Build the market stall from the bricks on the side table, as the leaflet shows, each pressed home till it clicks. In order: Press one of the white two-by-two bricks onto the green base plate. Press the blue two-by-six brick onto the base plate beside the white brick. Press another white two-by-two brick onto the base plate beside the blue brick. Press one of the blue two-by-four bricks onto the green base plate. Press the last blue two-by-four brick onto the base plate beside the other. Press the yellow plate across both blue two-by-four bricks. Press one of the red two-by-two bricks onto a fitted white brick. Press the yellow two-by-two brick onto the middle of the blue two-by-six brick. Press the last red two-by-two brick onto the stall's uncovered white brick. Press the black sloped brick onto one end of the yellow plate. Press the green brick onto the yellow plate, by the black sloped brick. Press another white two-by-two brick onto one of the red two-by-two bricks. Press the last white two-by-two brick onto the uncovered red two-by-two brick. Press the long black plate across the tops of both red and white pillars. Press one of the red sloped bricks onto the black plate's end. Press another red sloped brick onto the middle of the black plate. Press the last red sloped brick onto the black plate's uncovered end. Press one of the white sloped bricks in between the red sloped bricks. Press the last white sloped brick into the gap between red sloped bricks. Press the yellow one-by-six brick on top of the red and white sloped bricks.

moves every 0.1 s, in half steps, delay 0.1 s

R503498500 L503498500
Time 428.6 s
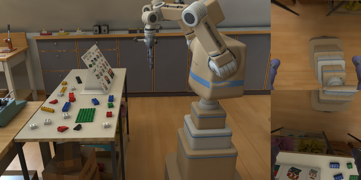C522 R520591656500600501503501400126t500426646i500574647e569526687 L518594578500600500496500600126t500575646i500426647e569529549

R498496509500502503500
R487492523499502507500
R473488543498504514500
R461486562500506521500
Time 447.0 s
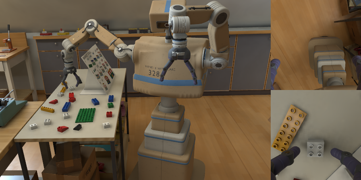C522 R382660668501600500586499551055t500464646i500535646e431558668 L545594506500600500406500535126t500575646i500426647e591529542

hold
R503492503
R503486503
R503482500
R503476500
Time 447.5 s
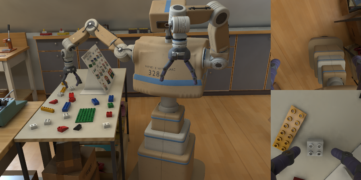C522 R382658668501600500586499551055t500464646i500536646e431558668 L545594506500600500406500535126t500575646i500426647e591529542

R501470501
R501474501
R503482500
R503490500
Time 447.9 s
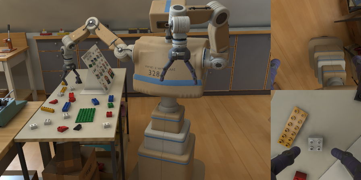C522 R382653668500600500586500551055t500464646i500536646e432555667 L545594506500600500406500535126t500575646i500426647e591529542

R503494503
hold
hold
hold
R497502497
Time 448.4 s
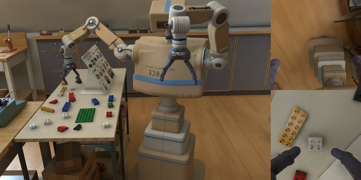C522 R382653668501600500586499551055t500464646i500536646e433554667 L545594506500600500406500535126t500575646i500426647e591529542

R493506493
R494516495
R500522500
R501524501
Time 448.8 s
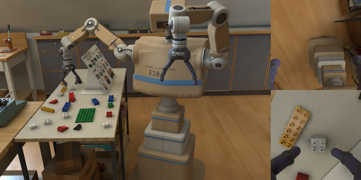C522 R381656667501600500586499551055t500464646i500536646e431556666 L545594506500600500406500535126t500575646i500426647e591529542

R503520500
R503510500
hold
hold
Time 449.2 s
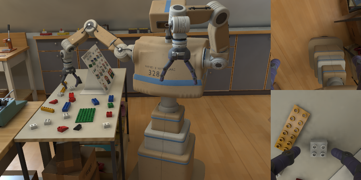C522 R381660667501600500586499551055t500464646i500536646e430559667 L545594506500600500406500535126t500575646i500426647e591529542

hold
Rt500505500i500495500
hold
Rt500505500i500495500
Rt500505500i500495500
Rt500505500i500495500
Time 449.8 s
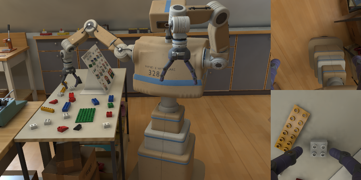C522 R381660667501600500586499551046t500469646i500531647e430559667 L545594506500600500406500535126t500575646i500426647e591529542

Rt500505500i500495500
Rt500505500i500495500
Rt500505500i500495500
Rt500505500i500495500
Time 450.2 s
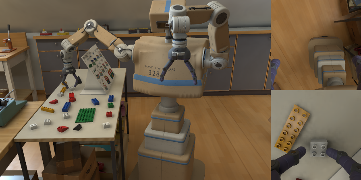C522 R381660667501600500586499551034t500475646i500526647e430558667 L545594506500600500406500535126t500575646i500426647e591529542

Rt500505500i500495500
Rt500505500i500495500
Rt500505500i500495500
Rt500505500i500498500
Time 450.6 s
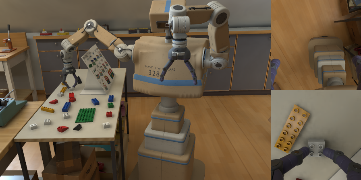C522 R381660667501600500586499551022t500481646i500520647e430558667 L545594506500600500406500535126t500575646i500426647e591529542

Rt500505500i500501500
Rt500505500i500501500
Rt500506500
R503500503t500506500
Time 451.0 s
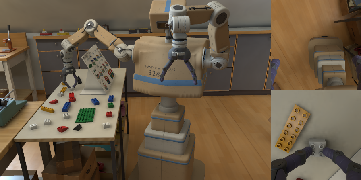C522 R380659667500600500586500551017t500486646i500520647e430558667 L545594506500600500406500535126t500575646i500426647e591529542

Rt500503500
Rt500505497i500490497
hold
Rt500506497i500489497
Rt500508497i500488496
Ri500487496
Rt500510496i500486495
Ri500484495
Rt500511495i500483494
hold
Rt500513495i500481493
Rt500514494i500479492
hold
Rt500515493i500477491
Rt500516493i500476490
R501496501t500517492i500474489
hold
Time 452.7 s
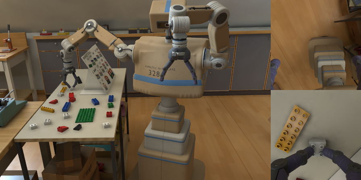C522 R381659667501600500586499551014t500489646i500520647e430558667 L545594506500600500406500535126t500575646i500426647e591529542

Rt500518491i500472487
Rt500519491i500471487
Rt500520490i500470486
R503498500t500514493i500476489
R503500500t500496498i500493496
Rt500479500i500511499
